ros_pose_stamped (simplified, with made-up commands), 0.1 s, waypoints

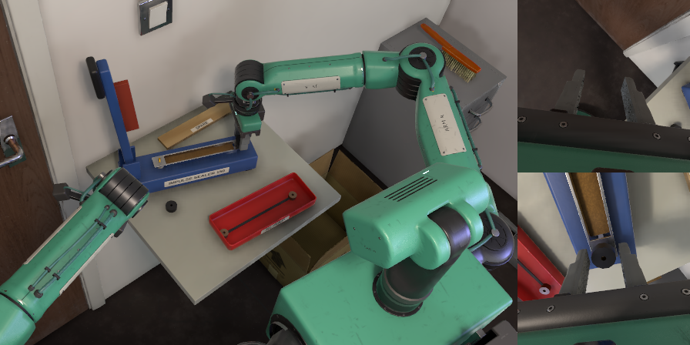R 642 -107 92, 0 0 -100, 97 -25 0, 36. L 511 344 177, 30 29 -91, 69 -72 -1, 46. Base. Camera -94 466 1216, 45 -40 -80, -53 -84 12
right_pose: {position: {x: 0.6416, y: -0.1067, z: 0.0922}, orientation: {x: 0.791, y: 0.612, z: 0.000, w: 0.001}}
right_gripper: {position: 0.0362}
left_pose: {position: {x: 0.5106, y: 0.3443, z: 0.1774}, orientation: {x: -0.906, y: -0.365, z: -0.198, w: 0.083}}
left_gripper: {position: 0.0458}
base: {forward: 0.0000, left: 0.0000, turn_left: 0.000}

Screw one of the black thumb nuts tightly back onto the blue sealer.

right_pose: {position: {x: 0.6422, y: -0.1065, z: 0.0924}, orientation: {x: 0.429, y: 0.903, z: 0.000, w: 0.001}}
right_gripper: {position: 0.0367}
left_pose: {position: {x: 0.5105, y: 0.3448, z: 0.1775}, orientation: {x: -0.906, y: -0.366, z: -0.198, w: 0.083}}
base: {forward: 0.0001, left: 0.0001, turn_left: 0.000}
